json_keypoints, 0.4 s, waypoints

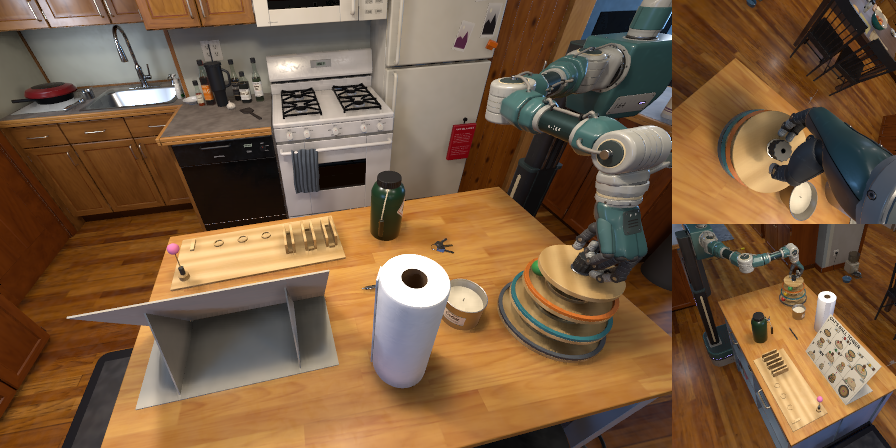R 549 -481 211, -33 -1 -94, 94 6 -33, 45, tips 15 17 125, 24 77 126, 6 77 125, -10 40 66, -21 39 59. Base. Camera 870 -1038 667, -76 12 -64, 19 98 -4
{"arm": {"points": [589.0, -479.8, 323.9, 518.9, -482.6, 221.3, 579.8, -478.9, 200.0], "thumb": [15.0, 17.1, 124.7], "index": [24.2, 76.8, 125.6], "middle": [5.8, 76.5, 125.1], "ring": [-9.7, 40.4, 65.9], "little": [-21.3, 38.7, 59.4]}, "base": [0.0, 0.0, 0.000]}

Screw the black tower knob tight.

{"arm": {"points": [569.2, -447.4, 325.4, 533.0, -506.2, 222.1, 564.6, -453.9, 201.4], "thumb": [15.0, 17.2, 124.7], "middle": [5.7, 76.6, 125.1], "little": [-21.1, 38.7, 59.5]}, "base": [-0.1, 0.0, 0.000]}
